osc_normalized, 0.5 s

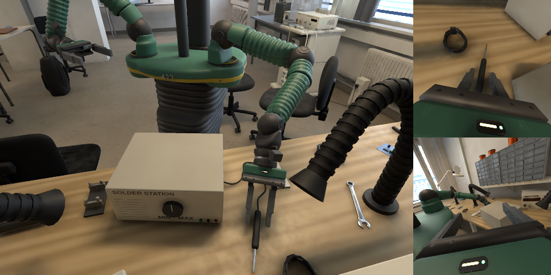R 342 -209 1057, 24 97 -7, 97 -24 2, 110. L 615 452 755, 69 5 -72, 8 -100 0, 42. Base. Camera 991 443 1288, -76 -27 -59, -32 95 -1

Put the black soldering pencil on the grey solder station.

[0.000, 0.000, 0.000, 0.000, 0.000, 0.000, -1.00, 0.016, -0.002, -0.051, 0.000, 0.000, 0.000, 0.24, 0.000, 0.000, 0.000]
